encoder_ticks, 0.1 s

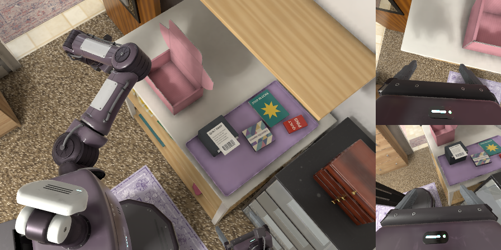R joints 71 54 -63 103 -72 30 -129, 459 -83 224, -13 75 -65, 99 9 -9, 110. L joints 107 37 103 99 70 -15 -19, 216 685 94, 34 26 -90, 47 -88 -7, 110. Torso joints 687. Base. Camera 287 -142 1312, 11 36 -93, 95 -30 0
2861,2658,1334,3214,1228,2392,579,110,3261,2467,3220,3174,2841,1872,1828,110,687,0,0,2048

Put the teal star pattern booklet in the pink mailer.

2861,2657,1333,3213,1228,2392,578,110,3260,2467,3221,3172,2840,1872,1829,110,687,11,3,2085
